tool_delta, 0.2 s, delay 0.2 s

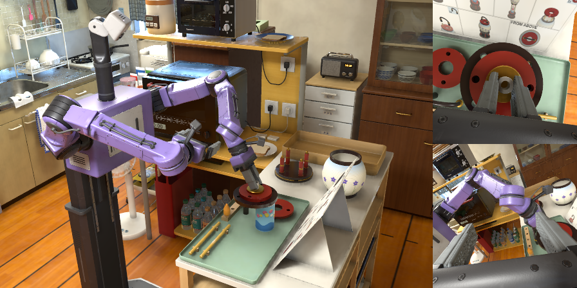R -55 563 1282, 37 15 92, 88 24 -40, 94. L 120 783 1399, 42 88 -23, -48 0 -88, 24. Base. Camera 1000, -1 41 91, 100 2 0

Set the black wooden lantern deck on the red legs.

R500500500 L492390501501500499476 B500500500
